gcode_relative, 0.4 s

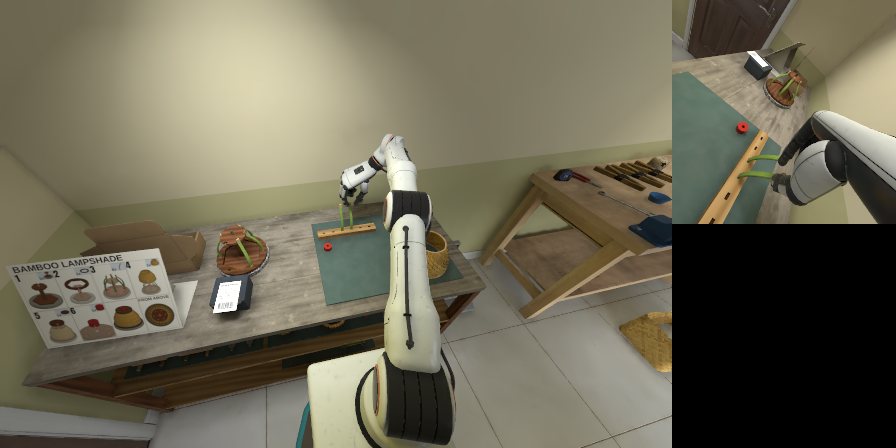R 775 -82 175, 11 5 -99, -1 100 5, 5, tips 21 47 176, 22 86 178, 9 61 105, -14 57 94, -30 56 85. Base. Camera 23 140 823, 69 -14 -71, -19 -98 0

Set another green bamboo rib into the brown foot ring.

G91 G1 X2.4 Y5.3 Z-45.8 A0.0 B0.0 C-0.5 S6.0
